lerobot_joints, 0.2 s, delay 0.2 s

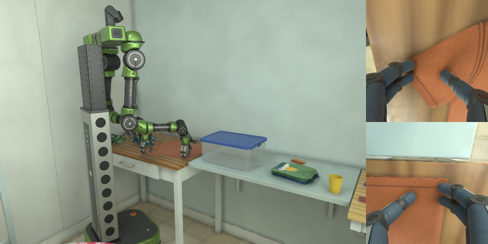R joints 14 -14 100 29 -57 131, 420 -258 798, 0 0 -100, -90 -43 0, 35, tips 0 -26 145, 12 26 147, -12 25 147. L joints -67 -19 104 -40 -81 -93, 245 6 798, 0 0 -100, 97 25 0, 40, tips 0 29 145, 12 -28 147, -12 -28 147. Torso joints 713. Base. Camera -574 -1734 1400, 54 82 -20, 83 -55 -2
{"right_j1.pos": 13.9, "right_j2.pos": -14.3, "right_j3.pos": 100.4, "right_j4.pos": 29.5, "right_j5.pos": -56.7, "right_j6.pos": 130.7, "right_grip.pos": 28, "right_thumb_x.pos": 0.0, "right_thumb_y.pos": -26.5, "right_thumb_z.pos": 145.4, "right_index_x.pos": 11.5, "right_index_y.pos": 25.5, "right_index_z.pos": 146.6, "right_middle_x.pos": -11.5, "right_middle_y.pos": 25.5, "right_middle_z.pos": 146.6, "left_j1.pos": -67.5, "left_j2.pos": -19.0, "left_j3.pos": 104.1, "left_j4.pos": -40.2, "left_j5.pos": -81.0, "left_j6.pos": -93.2, "left_grip.pos": 32, "left_thumb_x.pos": 0.0, "left_thumb_y.pos": 29.0, "left_thumb_z.pos": 145.4, "left_index_x.pos": 11.5, "left_index_y.pos": -28.1, "left_index_z.pos": 146.8, "left_middle_x.pos": -11.5, "left_middle_y.pos": -28.1, "left_middle_z.pos": 146.6, "t1.pos": 712.9, "forward.pos": 0.0, "left.pos": 0.0, "turn_left.pos": 0.0}

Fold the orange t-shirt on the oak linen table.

{"right_j1.pos": 13.9, "right_j2.pos": -14.2, "right_j3.pos": 99.6, "right_j4.pos": 29.7, "right_j5.pos": -56.2, "right_j6.pos": 130.4, "right_grip.pos": 25, "right_thumb_x.pos": 0.0, "right_thumb_y.pos": -22.4, "right_thumb_z.pos": 144.1, "right_index_x.pos": 11.5, "right_index_y.pos": 22.8, "right_index_z.pos": 146.1, "right_middle_x.pos": -11.5, "right_middle_y.pos": 22.7, "right_middle_z.pos": 146.3, "left_j1.pos": -67.3, "left_j2.pos": -18.7, "left_j3.pos": 103.2, "left_j4.pos": -40.2, "left_j5.pos": -80.4, "left_j6.pos": -93.0, "left_grip.pos": 28, "left_thumb_x.pos": 0.0, "left_thumb_y.pos": 24.1, "left_thumb_z.pos": 144.2, "left_index_x.pos": 11.5, "left_index_y.pos": -24.0, "left_index_z.pos": 145.6, "left_middle_x.pos": -11.5, "left_middle_y.pos": -24.1, "left_middle_z.pos": 145.3, "t1.pos": 712.0, "forward.pos": 0.2, "left.pos": 0.1, "turn_left.pos": 0.0}
